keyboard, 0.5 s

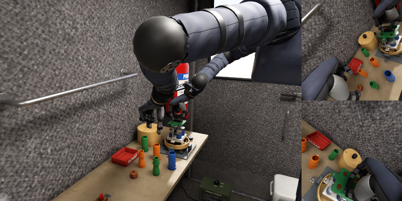R 122 382 1002, 0 100 -1, -88 1 48, 16, tips 15 24 124, 15 66 125, 7 45 63, -10 42 56, -22 42 51. L 9 328 770, 0 100 0, 52 0 -86, 29, tips 15 -17 124, 15 -77 125, 6 -44 74, -10 -40 66, -21 -39 60. Base. Camera 1305, 0 27 96, 100 2 0

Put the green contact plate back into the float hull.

R> f25 x15
